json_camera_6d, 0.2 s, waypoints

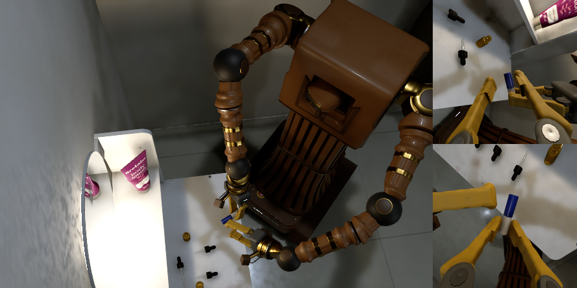R 65 222 1396, 1 74 67, -52 -57 64, 14. L 52 271 1361, -75 -28 60, -23 -74 -63, 36. Camera 1475, 2 -43 -90
{"right": {"position": [0.065, 0.222, 1.396], "rotation": [-0.854, 0.356, -0.380, -0.521, -0.568, 0.638], "gripper": 0.014}, "left": {"position": [0.052, 0.271, 1.361], "rotation": [-0.624, 0.611, -0.487, -0.232, -0.740, -0.631], "gripper": 0.036}}

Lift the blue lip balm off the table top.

{"right": {"position": [0.065, 0.222, 1.396], "rotation": [-0.854, 0.355, -0.380, -0.520, -0.569, 0.637], "gripper": 0.000}, "left": {"position": [0.042, 0.259, 1.375], "rotation": [-0.629, 0.601, -0.493, -0.218, -0.745, -0.630], "gripper": 0.036}}
